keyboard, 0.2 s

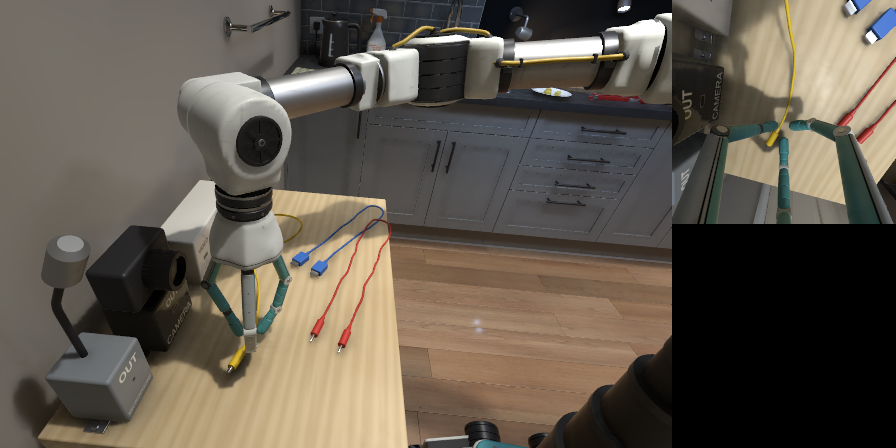R -94 416 311, -3 100 -6, 95 1 -30, 20, tips 0 -17 199, 14 8 199, -15 8 199. Camera 445, 4 58 82, 100 -6 0

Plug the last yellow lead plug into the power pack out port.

> r2
